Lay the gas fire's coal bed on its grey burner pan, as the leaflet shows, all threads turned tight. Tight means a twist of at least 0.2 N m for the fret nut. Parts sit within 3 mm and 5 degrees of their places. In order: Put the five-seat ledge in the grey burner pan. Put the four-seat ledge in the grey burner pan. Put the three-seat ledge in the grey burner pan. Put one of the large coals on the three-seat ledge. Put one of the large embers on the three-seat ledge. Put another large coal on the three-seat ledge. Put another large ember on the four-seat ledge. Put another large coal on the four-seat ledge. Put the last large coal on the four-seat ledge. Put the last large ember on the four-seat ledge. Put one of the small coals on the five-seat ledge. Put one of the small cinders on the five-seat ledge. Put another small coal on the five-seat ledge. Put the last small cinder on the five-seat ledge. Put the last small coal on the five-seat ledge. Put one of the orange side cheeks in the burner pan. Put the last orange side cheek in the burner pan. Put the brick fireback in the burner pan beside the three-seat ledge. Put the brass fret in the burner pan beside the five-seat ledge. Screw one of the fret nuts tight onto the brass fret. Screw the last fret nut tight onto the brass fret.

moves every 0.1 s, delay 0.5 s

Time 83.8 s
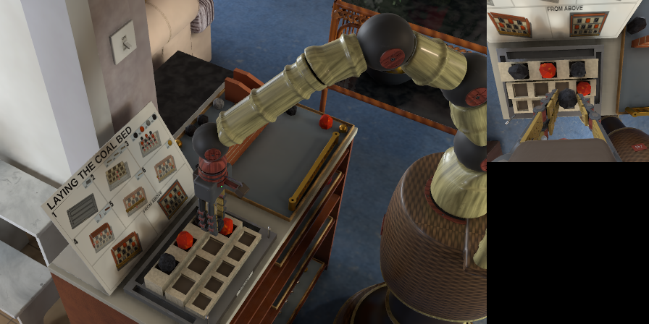C547 R484811480500600500550500587040e571680494

hold
hold
hold
R501498502
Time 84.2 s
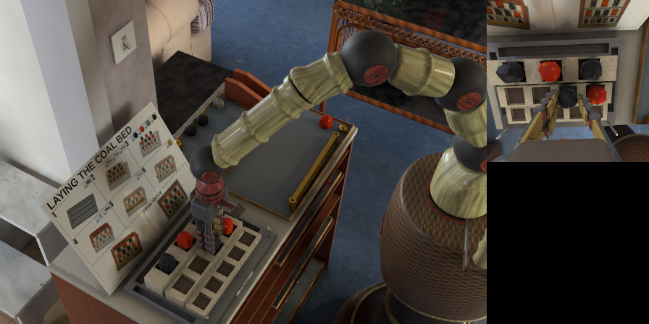C547 R482823478500600499550501587040e565687491

hold
R502498502
hold
hold
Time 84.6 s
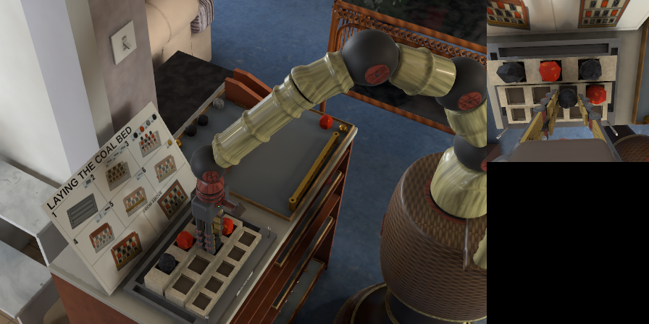C547 R483822478500600499550501587040e565687491

hold
R501502500
R501506500501501501500
R501507500
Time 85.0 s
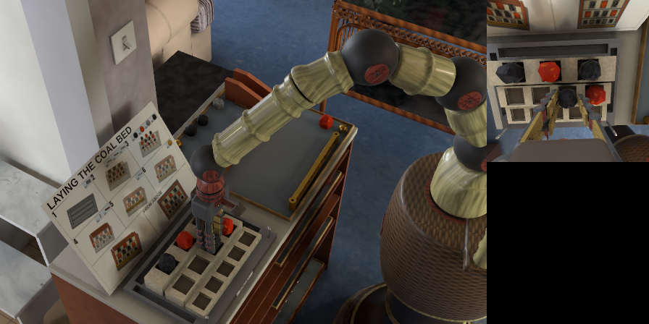C547 R483822478500600499550501587040e565687492

R502504501
R502500501
hold
hold
hold
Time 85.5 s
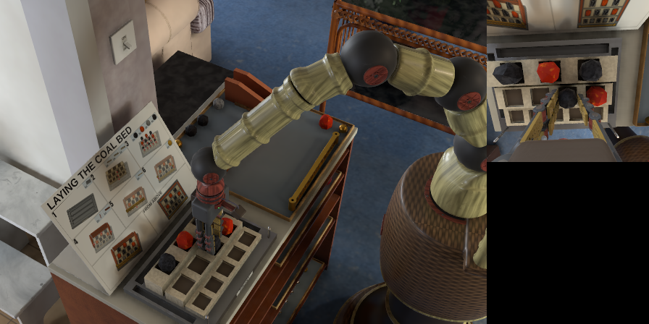C547 R482824478499600500550500586040e564688491

R501499500500500500510
R501499500500500500508
hold
hold
R501498501
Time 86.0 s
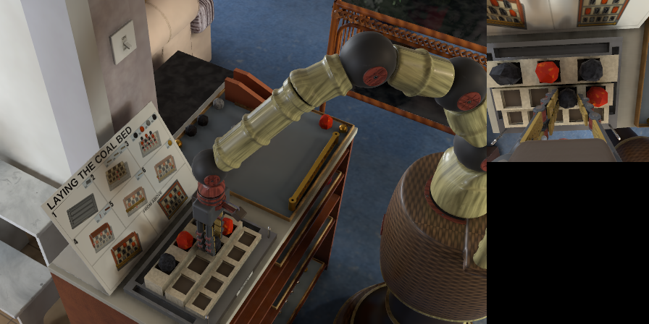C547 R483825478499600500551500586040e564688491

hold
R501490501
R501476502
R500463510
R499459524500498500500
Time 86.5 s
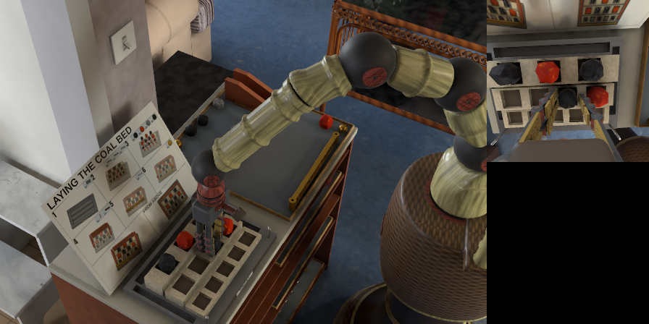C547 R483826478499600500551500586049e564689491

R497466538500497500500
R494477548499497500500
R494488554500497499500
R493494556500496499500
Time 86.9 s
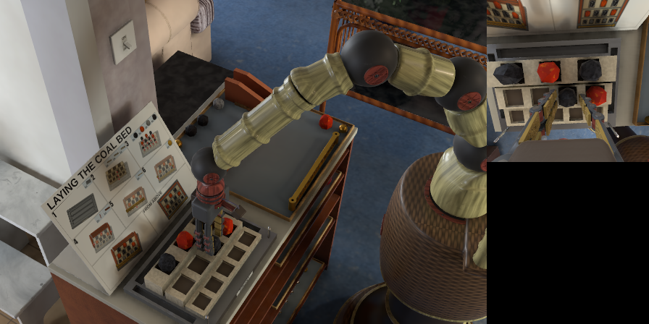C547 R482822478499600500551500586049e565687491

R494497555500496500500
R494498555501496500500
R494497555501496500500
R494497556501496500500
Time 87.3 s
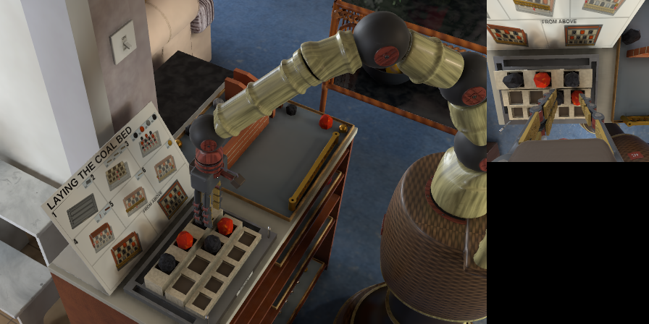C547 R481809492499600500548501588049e570681499

R494500556500496500500
R494502555501496501500
R494511552501497501500
R495522546501498500500
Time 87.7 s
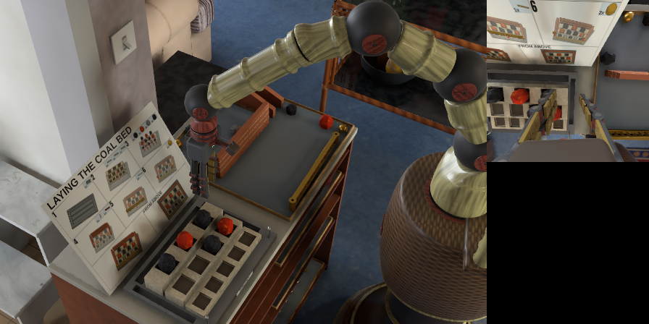C547 R477808515500600499543501590049e568682509

R498530533500498500500
R499531517
R501522505
R502510499
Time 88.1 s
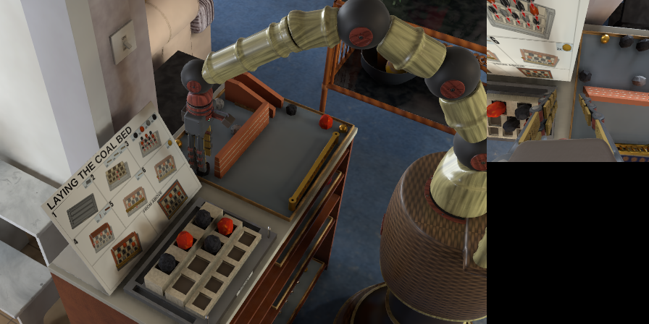C547 R474808538500600499537501593049e565687520

hold
hold
hold
hold
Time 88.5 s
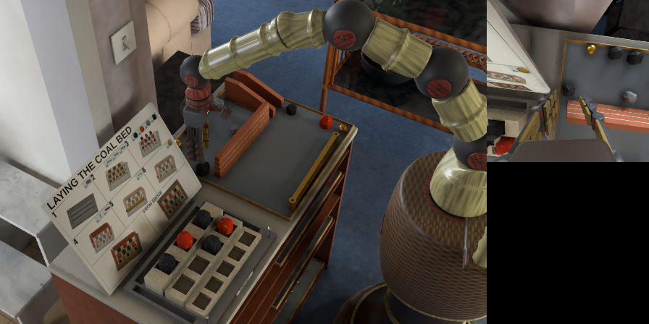C547 R471819552500600499535501594049e559695528

R501513500500500500505
R501526500
R502531500
R501523500
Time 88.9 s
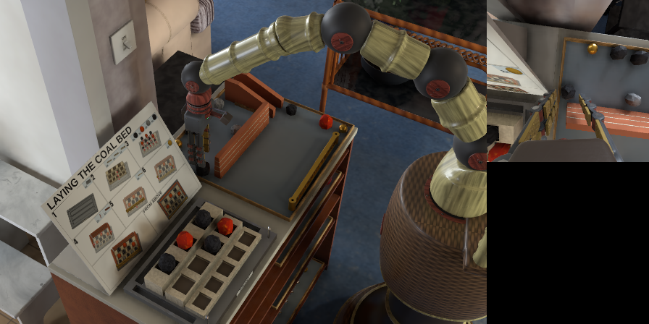C547 R472822552499600500535500594049e559696528

R502511500
R502503500
R501497500501500500500
R501498500
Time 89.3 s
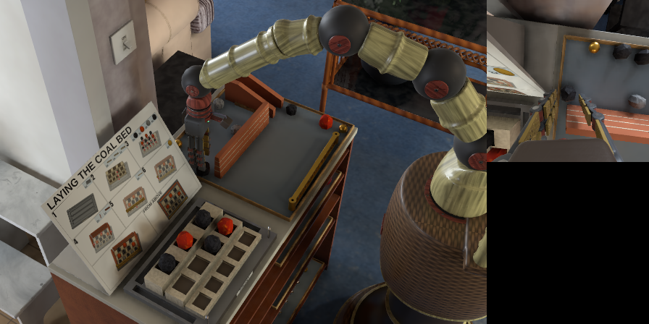C547 R472827552500600500535500594049e557699528

hold
hold
R501498501500500500460
R501498501500500500460
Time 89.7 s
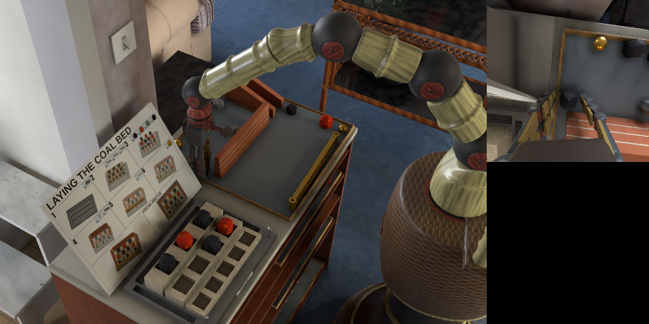C547 R472834552500600500535500594054e555703529

R501498500500500500460
hold
hold
R502498501500500500460
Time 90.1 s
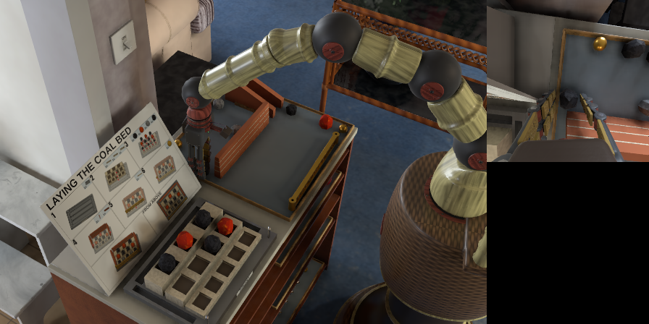C547 R472834552500600501535500594054e555703528

R502498501500500500460
R501498501500500501490
R501498500500500501490
R501498500500500500490
R501490500
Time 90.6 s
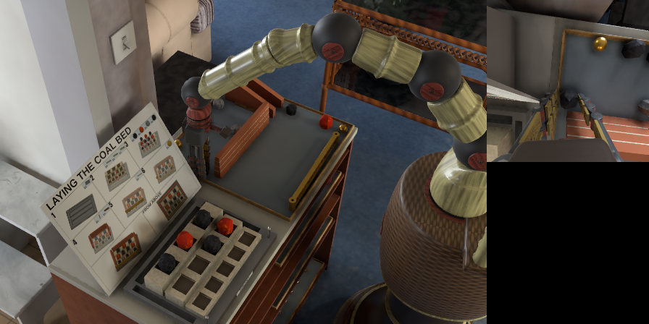C547 R472834551500600501535499594041e555703528

R501475501
R501458500
R502447497
R502447487
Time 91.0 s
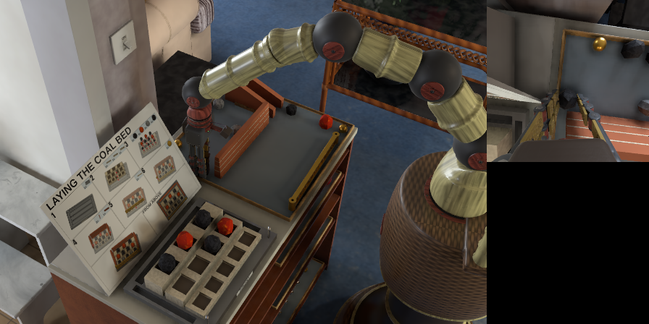C547 R472834552500600501535500594039e555703528

R501455471
R501469456
R501481447
R502489444
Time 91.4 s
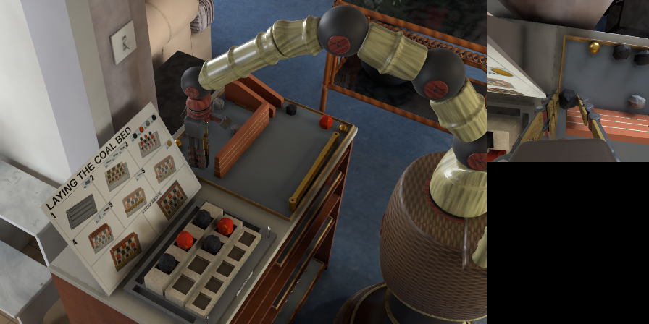C547 R472823551499600501535499594039e558698528

R502493443499500500500
R502495443
R502495444
R502496443
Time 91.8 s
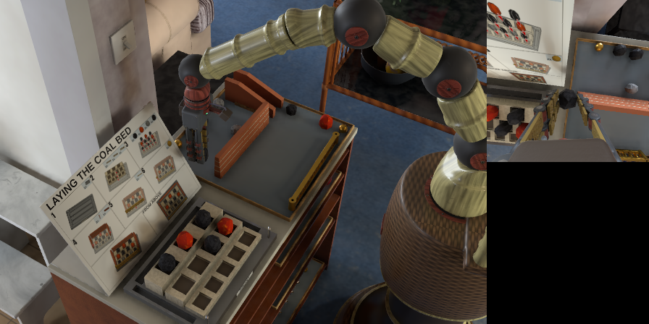C547 R472807538500600501535499594039e563688521

R502496443
R502496443
R502496443
R501498444
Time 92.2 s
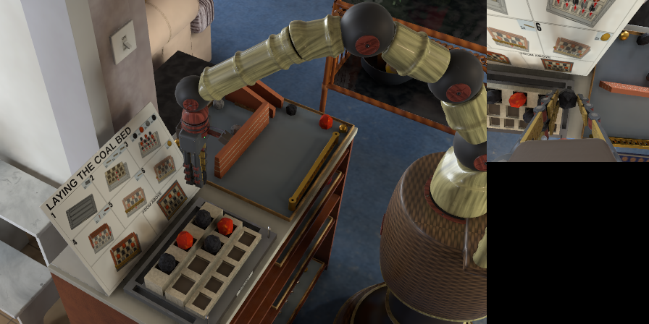C547 R472804514500600501535499594039e565684510

R501504445
R502516451
R502532462
R502539477
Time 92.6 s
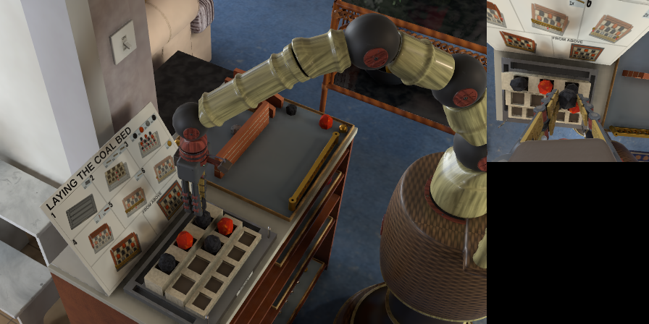C547 R473804490500600501535499594039e566683499

R502538491
R501525499
R502511502
hold
